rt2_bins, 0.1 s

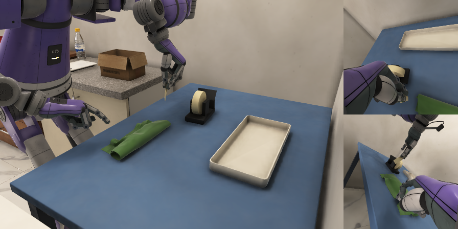R 298 -115 46, 21 27 -94, 60 72 34, 0, tips 33 78 94, 29 111 121, 5 40 64, -10 38 59. L 407 130 141, -17 -21 -96, -65 -71 27, 0, tips 13 -43 125, 24 -49 125, 6 -52 125, -10 -43 56. Base. Camera 848 -525 396, -49 76 -42, 84 54 0

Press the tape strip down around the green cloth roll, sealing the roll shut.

0 128 128 128 128 128 128 255 128 128 128 128 128 128 128 128 128 128 128 128 124 113 122 108 144 117 255 128 128 128 128 128 128 128 128 128 128 128 128 128 128 128
